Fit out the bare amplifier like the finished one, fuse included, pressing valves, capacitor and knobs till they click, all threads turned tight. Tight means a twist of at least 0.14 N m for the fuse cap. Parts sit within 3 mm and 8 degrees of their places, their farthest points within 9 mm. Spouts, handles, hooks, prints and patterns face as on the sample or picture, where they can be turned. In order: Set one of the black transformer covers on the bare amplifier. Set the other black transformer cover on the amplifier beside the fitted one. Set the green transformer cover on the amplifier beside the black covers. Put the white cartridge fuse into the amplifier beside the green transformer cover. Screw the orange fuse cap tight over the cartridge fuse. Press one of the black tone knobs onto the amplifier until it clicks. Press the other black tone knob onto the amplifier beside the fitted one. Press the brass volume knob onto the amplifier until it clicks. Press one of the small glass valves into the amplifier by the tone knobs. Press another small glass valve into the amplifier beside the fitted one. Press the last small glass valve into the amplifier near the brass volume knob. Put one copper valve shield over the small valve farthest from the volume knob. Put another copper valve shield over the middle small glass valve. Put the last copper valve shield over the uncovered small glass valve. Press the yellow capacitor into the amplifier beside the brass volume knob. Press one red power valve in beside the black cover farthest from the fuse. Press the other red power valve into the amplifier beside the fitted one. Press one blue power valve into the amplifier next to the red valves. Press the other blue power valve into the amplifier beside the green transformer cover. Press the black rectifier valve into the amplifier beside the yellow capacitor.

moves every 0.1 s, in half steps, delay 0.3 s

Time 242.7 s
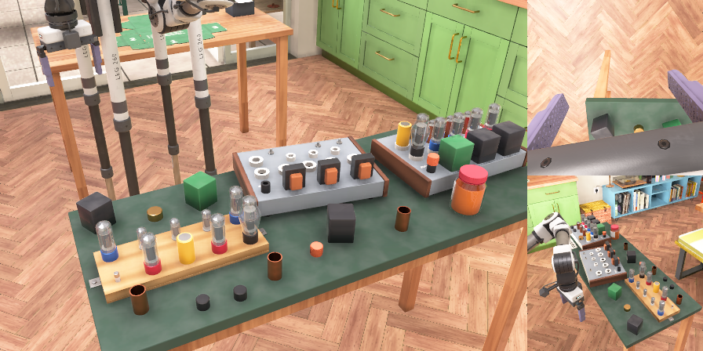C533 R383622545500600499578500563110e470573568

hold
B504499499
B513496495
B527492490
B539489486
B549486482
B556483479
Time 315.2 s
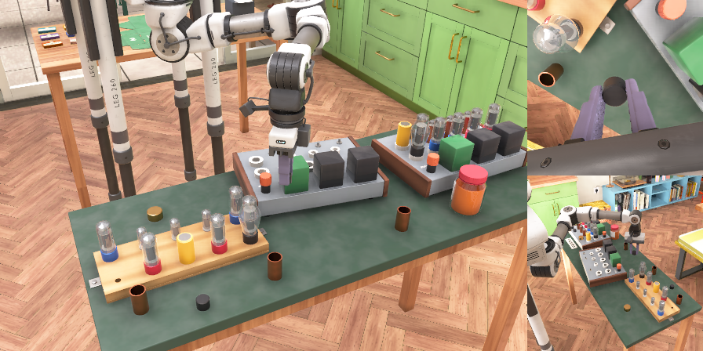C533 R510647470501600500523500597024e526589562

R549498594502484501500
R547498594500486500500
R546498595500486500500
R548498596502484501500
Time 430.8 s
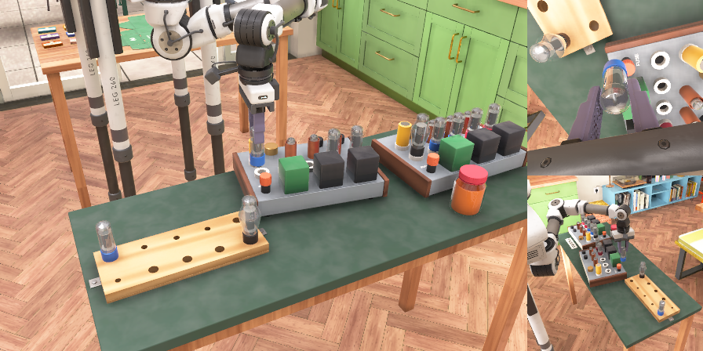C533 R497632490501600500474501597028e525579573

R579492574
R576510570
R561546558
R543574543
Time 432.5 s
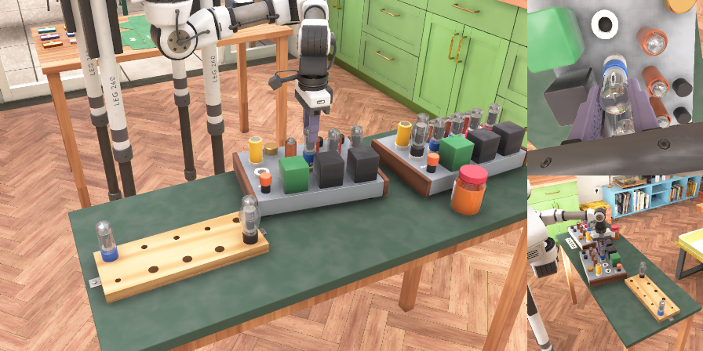C533 R526650518501600500474500597028e524594608

R500532500
R500532500
hold
hold
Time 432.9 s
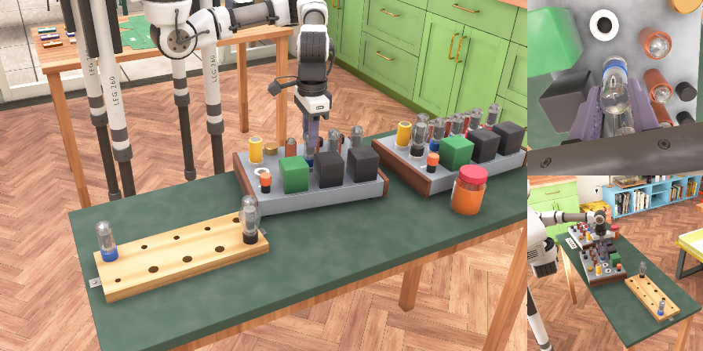C533 R526653518502600500474500597028e525595608

R500514500
R500500500
R500496500
hold
hold
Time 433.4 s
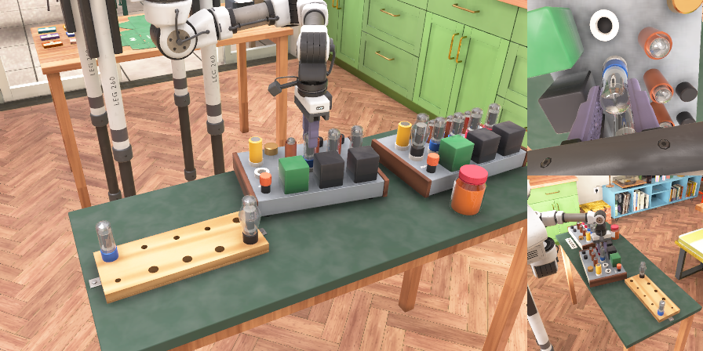C533 R526653518502600500474500597028e525595608

R500496500499500502511
hold
hold
hold
hold
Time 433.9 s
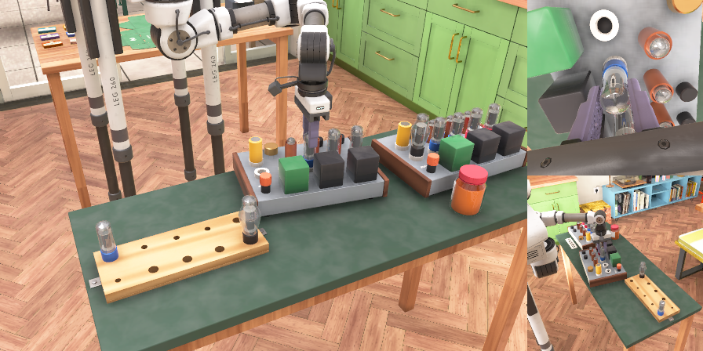C533 R526653518501600500474500597028e525595608

hold
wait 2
R498470499
R495438496500498500509
R483414489
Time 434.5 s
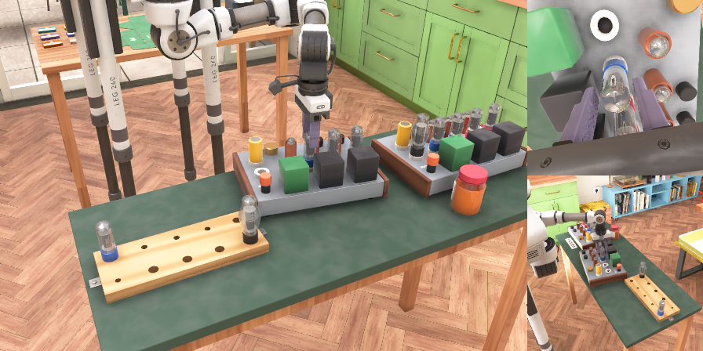C533 R526652518501600500474500597039e525595608

R469406479
R445422464
R425450449
R413484442
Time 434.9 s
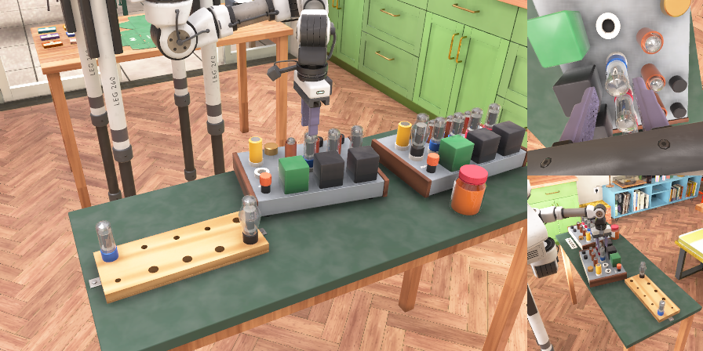C533 R525641517501600500473500596041e524589607

R410508439
R408520438
R408522438
R406522438
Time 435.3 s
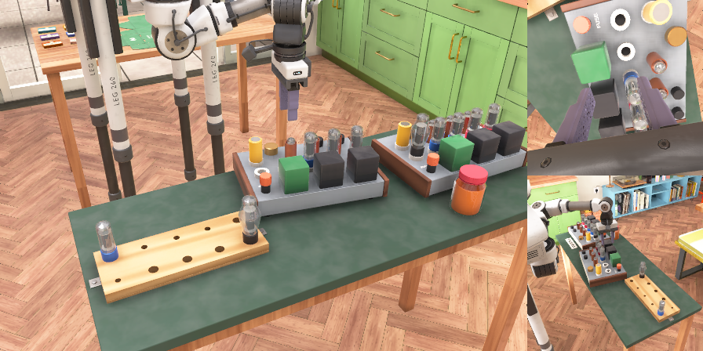C533 R510629507501600500473500596048e525581595

R408522438
R408520438
R408520438
R408520438
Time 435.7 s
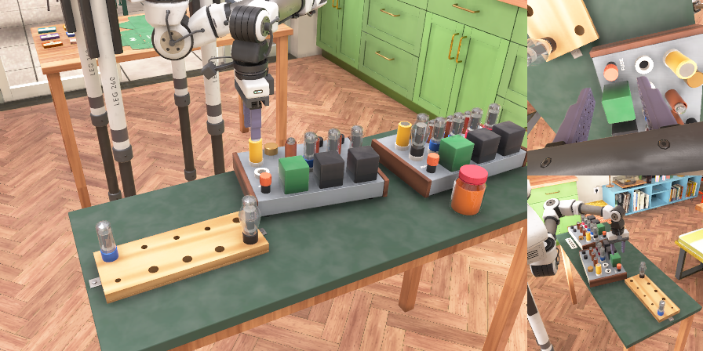C533 R490633494501600500473500596048e525579576

R408522438
R408522438
R408520438
R408520438
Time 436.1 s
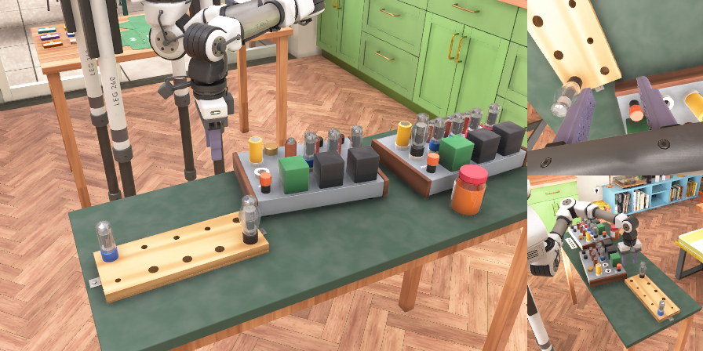C533 R473637482501600500474500596048e520578554

R408522438
R408522438
R408520438
R408520438
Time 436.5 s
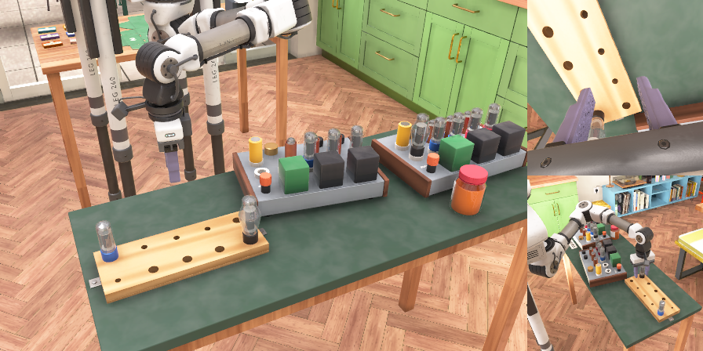C533 R453642468501600500474500596048e510579533

R411522442
R432528454
R456530470
R480520486
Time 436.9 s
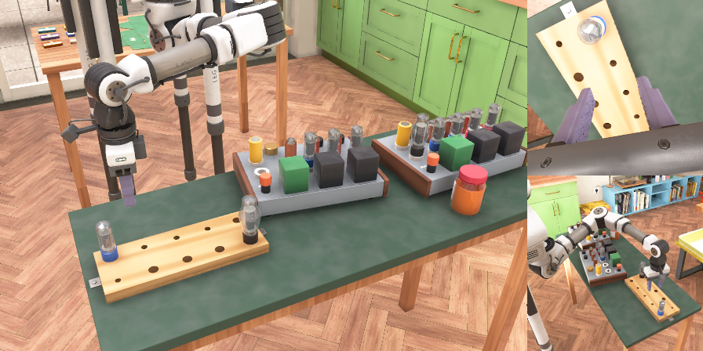C533 R433647455501600500474500596048e495582515

hold
hold
hold
hold
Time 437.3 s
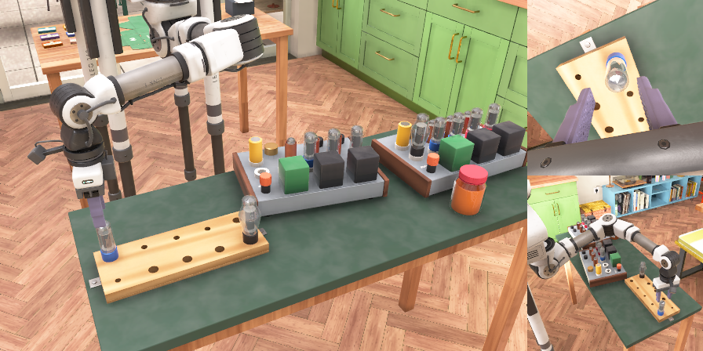C533 R420652446501600500474501596048e485586506

hold
R501522503
R502544505
R503550503501500498500
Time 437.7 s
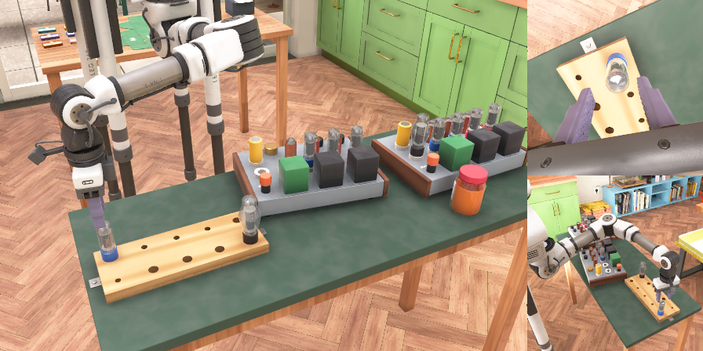C533 R420653446501600499474501596048e486586506

R502542501501500498460
R500526500500500500460
R500510500500500500460
hold
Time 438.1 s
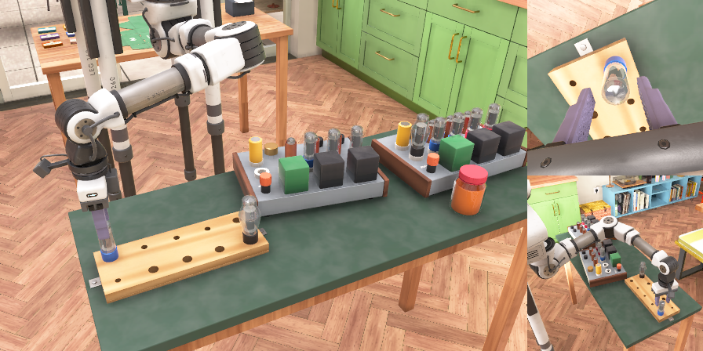C533 R420660446501600499474501596048e486589506

R500500500500500500461
hold
hold
hold
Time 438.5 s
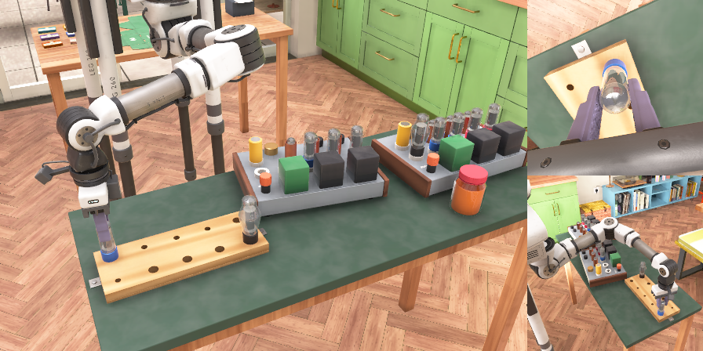C533 R420663446501600500474501596028e486591505

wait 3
R500482500
R502464505
R515454527
R531456553
R546468574
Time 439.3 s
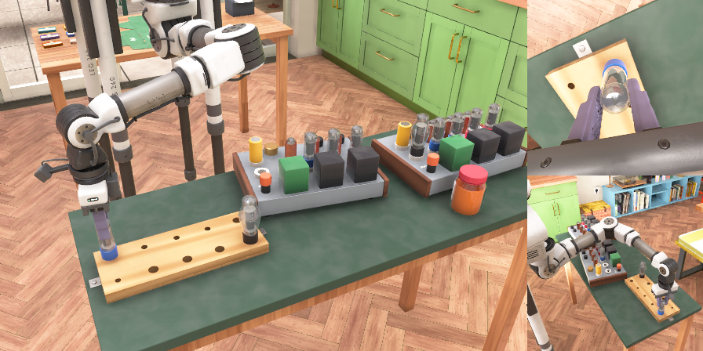C533 R420661446501600500474501596028e486590506

R557480585
R563486587
R565486586
R571486583
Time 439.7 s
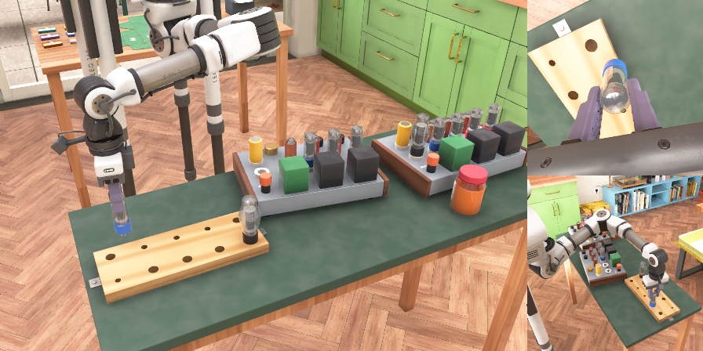C533 R428653459501600499474501596028e494584513

R574488580
R578488575
R581488572e554502605
R585486568
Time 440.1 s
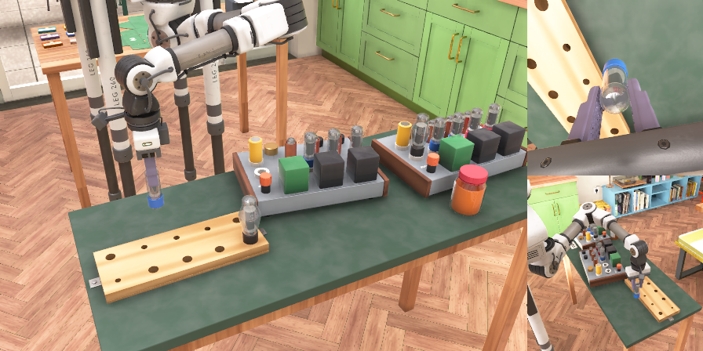C533 R442650477501600499474501596028e509580531

R587486564
R591488559
R593488553
R595486548
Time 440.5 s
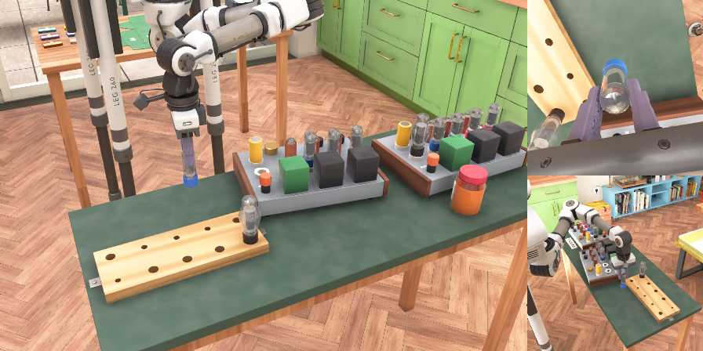C533 R460647492501600499474501596028e521579554

R598488547
R600488541
R602488536
R602488531
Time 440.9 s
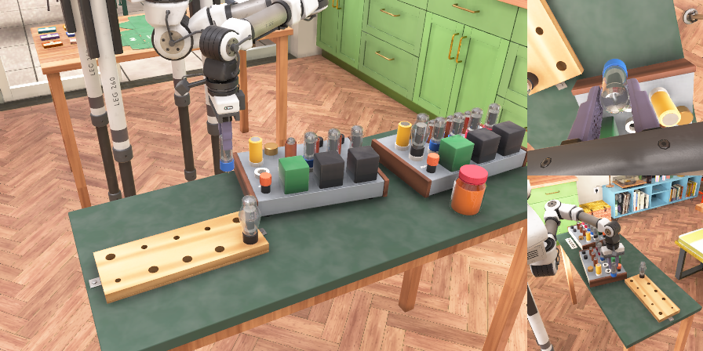C533 R480645504501600500474501596028e526581578

R599492528
R580502521
R556512511
R526512504
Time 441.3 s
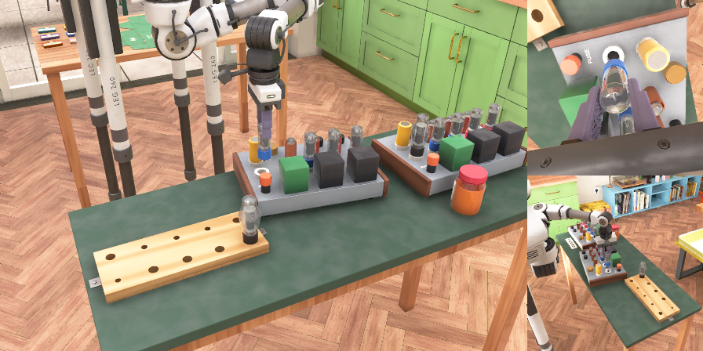C533 R502642512501600500474500596028e525584597

hold
R500500500
hold
R500502500
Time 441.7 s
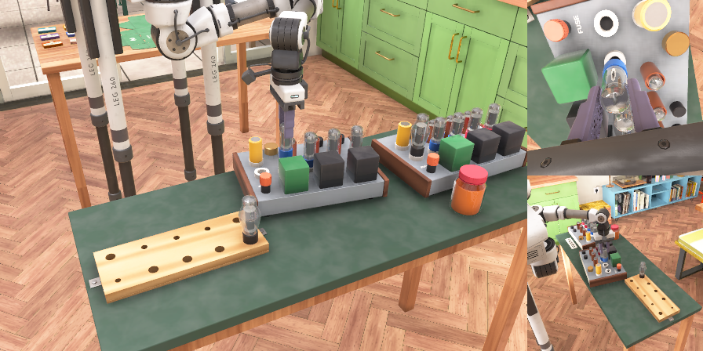C533 R512644514501600500474500596028e524587603

R500518500
R500534500
R500536500
R498530499
R498524499
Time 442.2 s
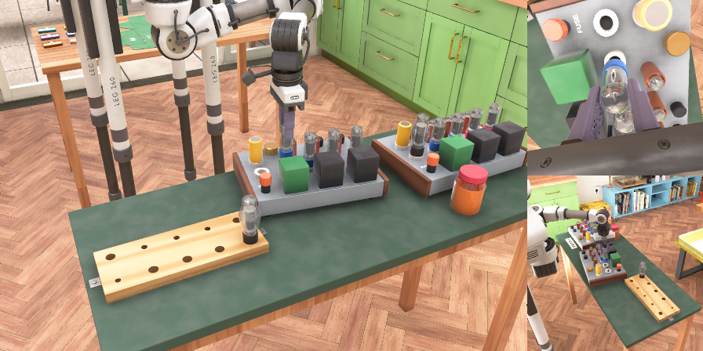C533 R512646514501600500474500596028e525587603

R500522500
R500526500
R500534500
hold
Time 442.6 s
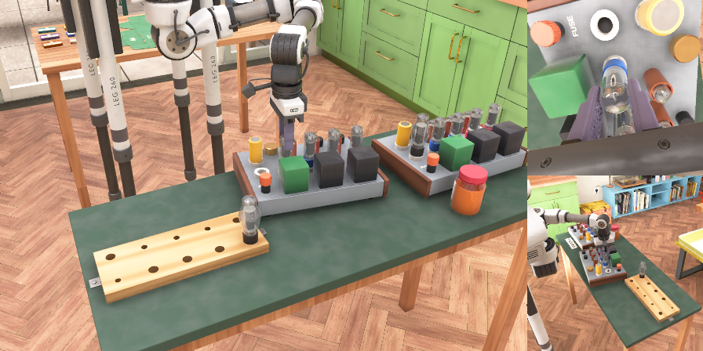C533 R512652514501600500474500596028e525590603

R500534500
hold
hold
R500516500
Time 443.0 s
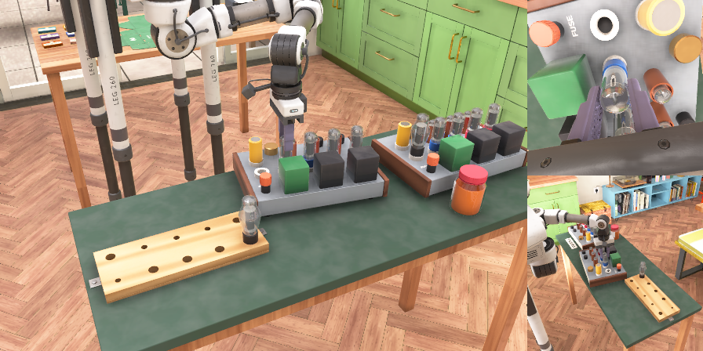C533 R512652514502600500474501596028e526591603

R500500500
R500496500
hold
hold
R500496500499500502511
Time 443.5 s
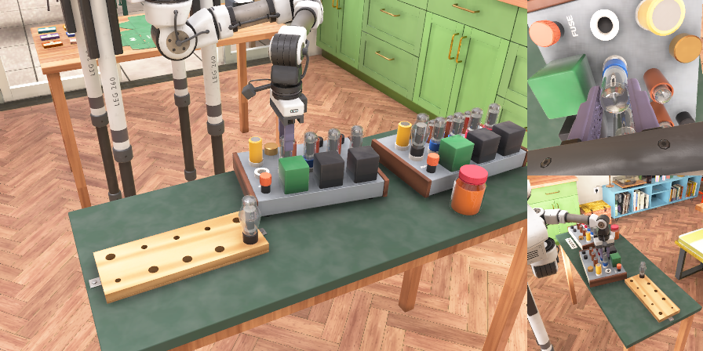C533 R512652514502600500474500596028e525590603

hold
hold
hold
hold
hold
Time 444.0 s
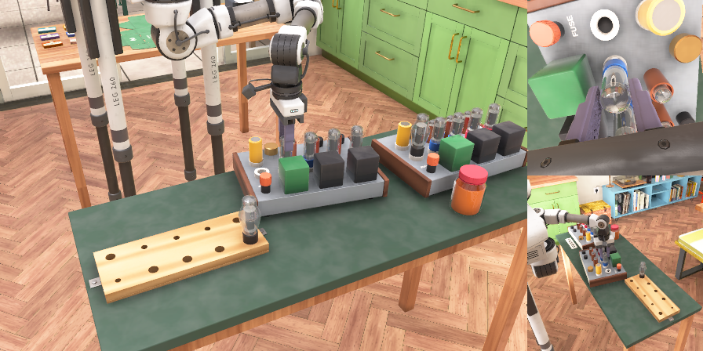C533 R512652514501600500474500596037e525590603

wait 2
R499472497
R500440496500500500525
R497414490501498498500
R492404482500496500500
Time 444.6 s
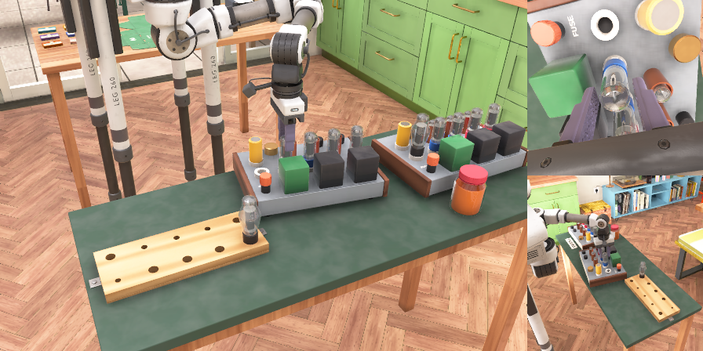C533 R512652514501600500474500596039e525590603

R483410461
R476430439500498500500
R471470420500496500500
R465510407
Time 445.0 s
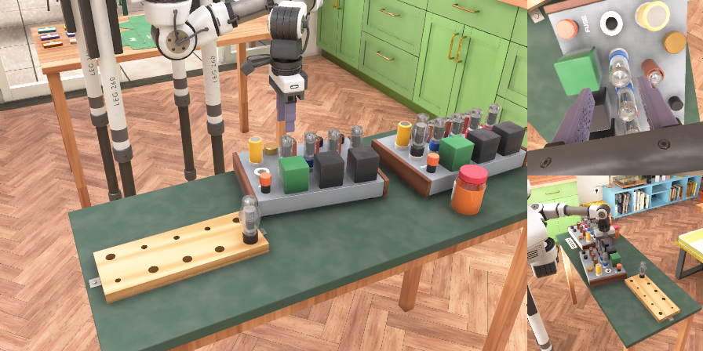C533 R511635512501600500472501596056e524582601

R465534403500496500500
R464542404
R464546406500498500500
R464546406500496500500
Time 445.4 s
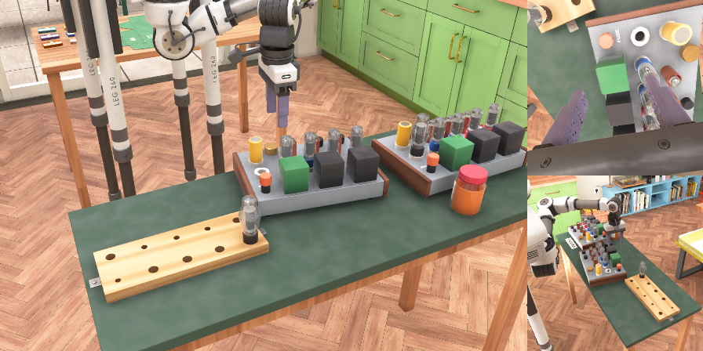C533 R506627499501600500470501595064e524577584

R464546406
R467546410498498499500
R475546432498498499500
R484542457
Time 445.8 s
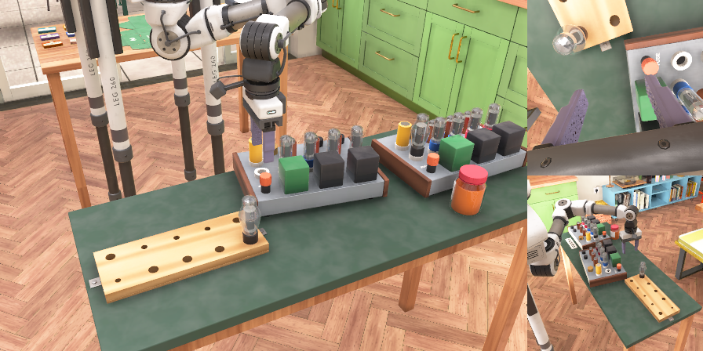C533 R498635478501600501468500595064e523580561

R495524481498498499500
R498508493
hold
hold
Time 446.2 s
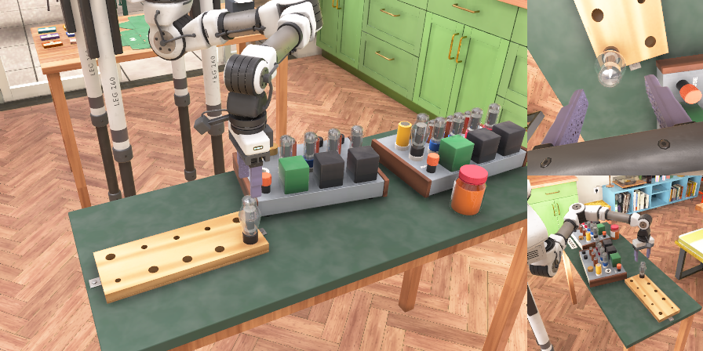C533 R492645461501600501466500594064e519585546

R500522500
R500546500
R500568500
R500578500
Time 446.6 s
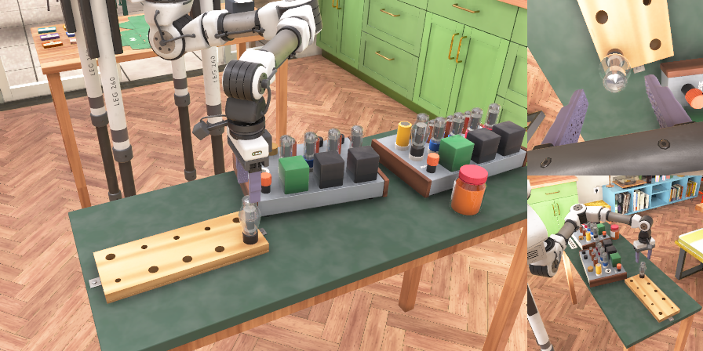C533 R491647460501600500466501594064e519585545

R500568500
R500548500500500500460
R500524500500500500460
R500510500500500500460
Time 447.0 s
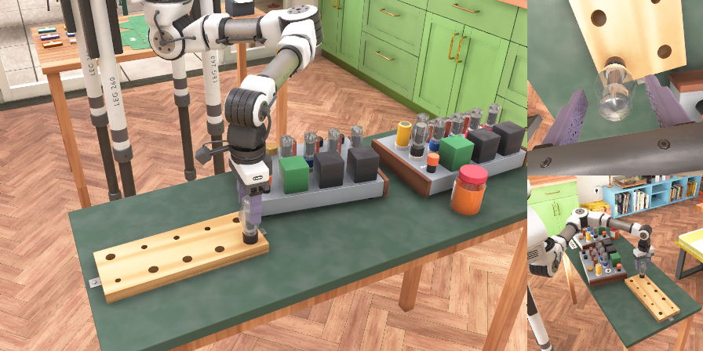C533 R491662460501600500466500594064e520591544

hold
hold
R500498500500500500460
R500498500500500500490
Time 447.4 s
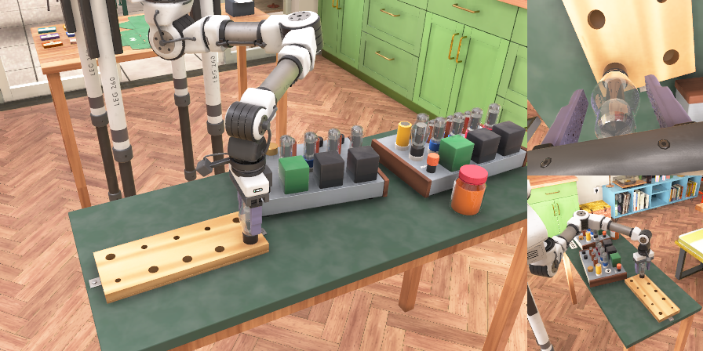C533 R491667460501600500466500594060e520595544

R500498500500500500490
R500500500500500500490
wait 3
R499480502
R496462505500498500500
R481450527500490500500
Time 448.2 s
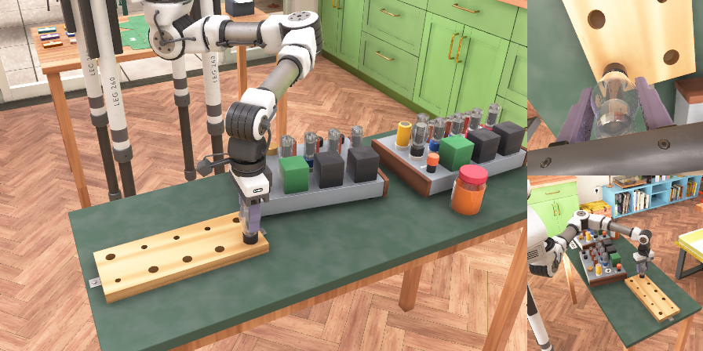C533 R491667460501600500466500594044e520595543

R466446553500480500500
R461452577500476500500
R462462592500476500500
R475466602502474501500
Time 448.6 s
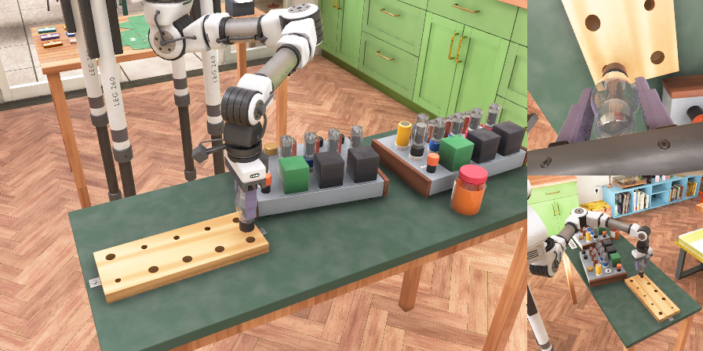C533 R489659463501600500461501592044e521591546

R492466604502474501500
R516466603502474501500
R535468597501474503500
R554474592501474503500
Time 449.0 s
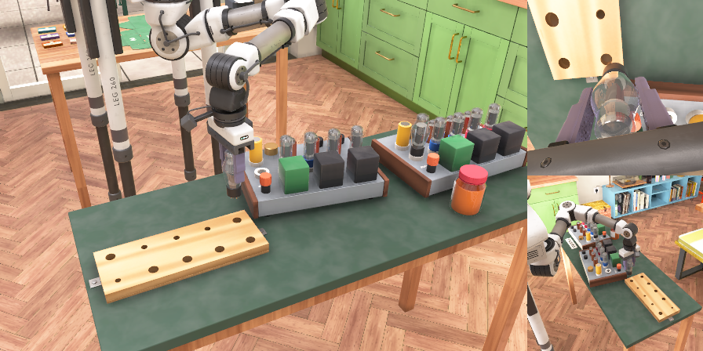C533 R482650483502600499444502583044e523582560

R564484583500476500500
R554504560500480500500
R536520533502484501500
R518518514
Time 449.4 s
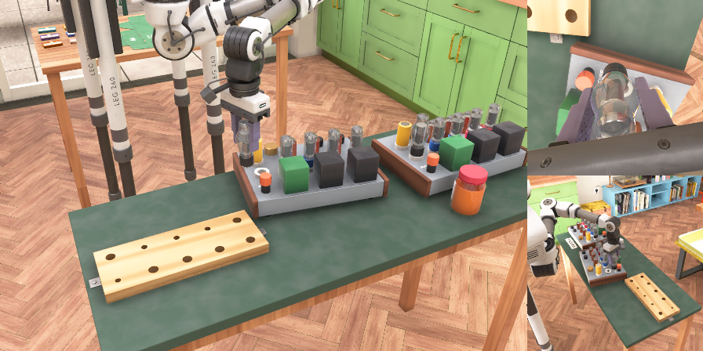C533 R489645501501600499431501573044e525578584

hold
hold
hold
R501520498
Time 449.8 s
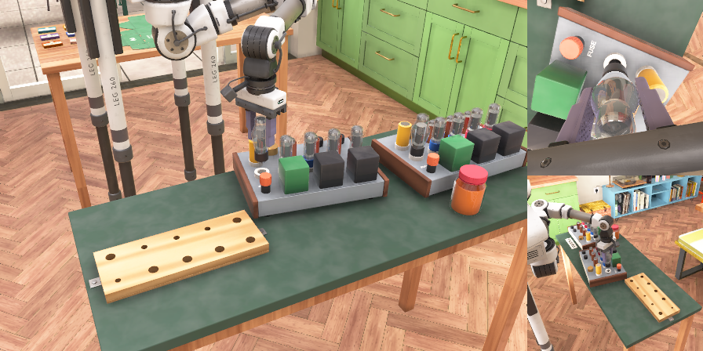C533 R497647510501600500423500564044e524579596

R501540498
R500540500
R500528500498500499500
R499524502
R500524500
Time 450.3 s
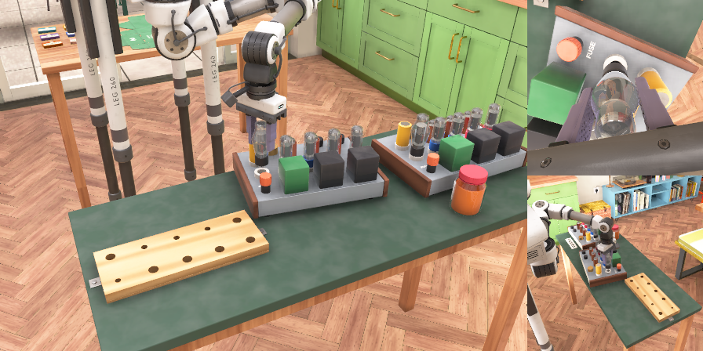C533 R497651510501600500423500564044e525581595

R500524500
R500530500
R500532500
hold
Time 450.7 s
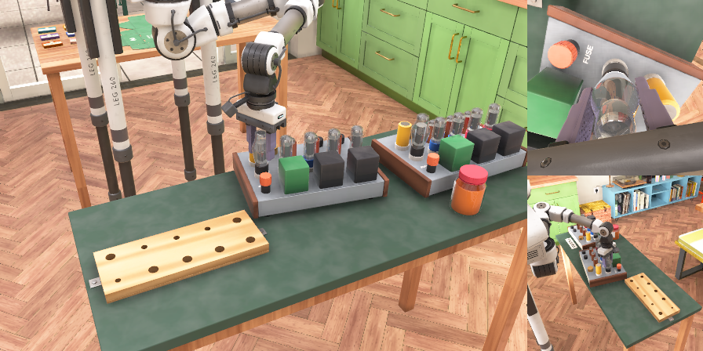C533 R497656510501600500424501564044e525583594

hold
R500514500
R500500500
R500496500
hold
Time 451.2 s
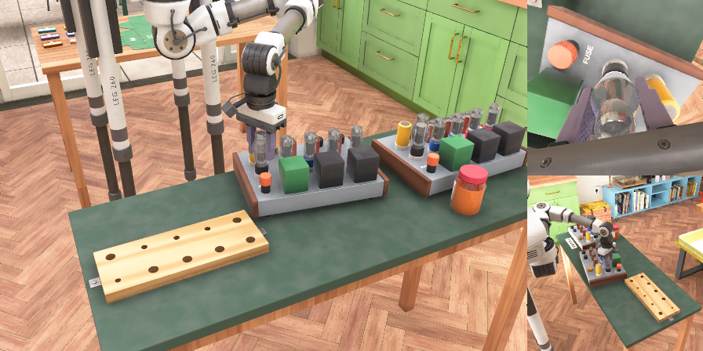C533 R497656510501600500424501564044e525583594

hold
R500496500501500498511
hold
hold
hold
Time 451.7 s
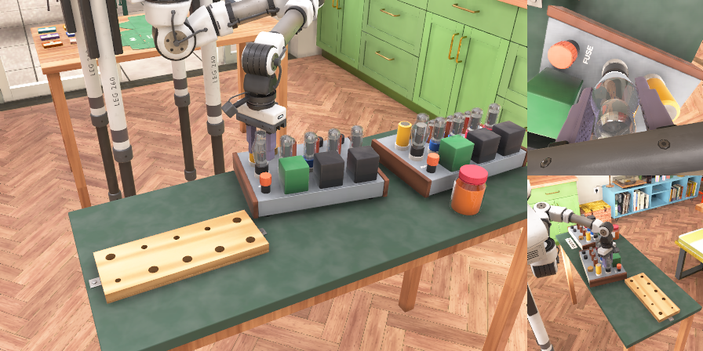C533 R497656510501600500424501564044e525583595

R500498500500500500500
hold
hold
hold
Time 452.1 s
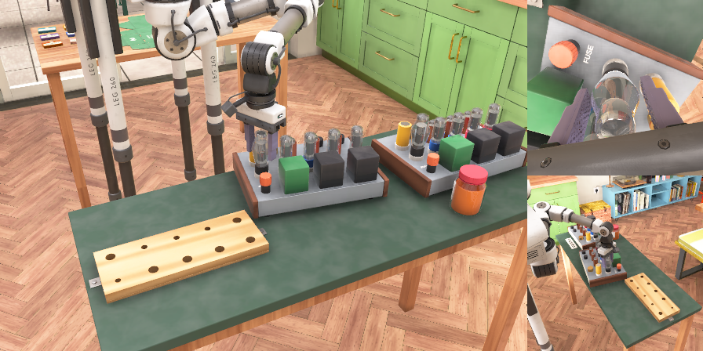C533 R497656510501600500424501564055e525582594

R500474500
R500444500
R500420500
R500406500500500500540e488470508
R500400500500500500540e498494506
